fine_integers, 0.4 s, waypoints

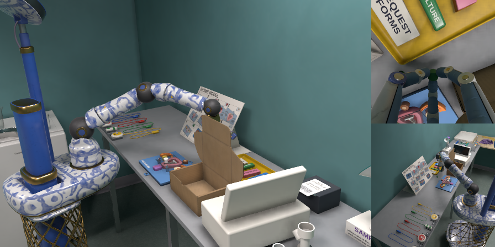R 428 -476 948, 1 -1 -100, -96 -28 -1, 14, tips 0 -15 146, 13 7 146, -13 7 146. Base. Camera -632 -1475 1657, 63 70 -34, 73 -68 -5
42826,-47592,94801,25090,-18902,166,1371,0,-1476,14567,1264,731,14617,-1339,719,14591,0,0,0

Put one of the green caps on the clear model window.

41234,-38655,97113,26331,-17124,56,9,0,-589,14128,87,45,13947,-249,167,13979,3,-1,-1
